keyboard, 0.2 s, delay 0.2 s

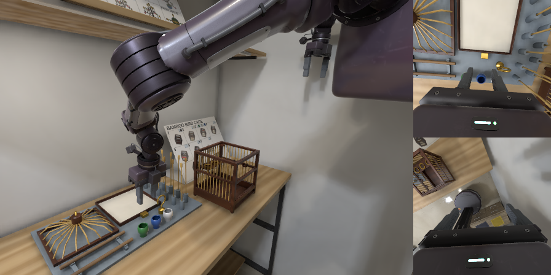R 459 -41 909, 0 100 0, 86 0 51, 110. L -186 382 601, -11 99 10, 63 0 77, 42. Base. Camera 487, 1 27 96, 100 -4 0

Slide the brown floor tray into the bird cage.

R> d1 s1 L> d1 f5
